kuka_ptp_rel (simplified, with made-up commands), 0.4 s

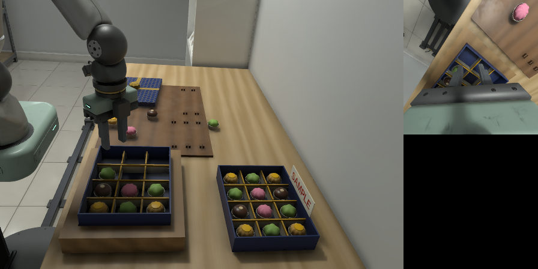R joints -8 8 -36 127 6 47 14, 375 -157 109, 0 0 -100, 70 71 0, 36. Torso joints 447. Base. Camera 491 -796 528, 12 84 -52, 99 -8 8

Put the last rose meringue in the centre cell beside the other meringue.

PTP_REL {A1 -8.77, A2 -3.21, A3 5.64, A4 2.98, A5 -2.96, A6 -0.73, A7 16.23}
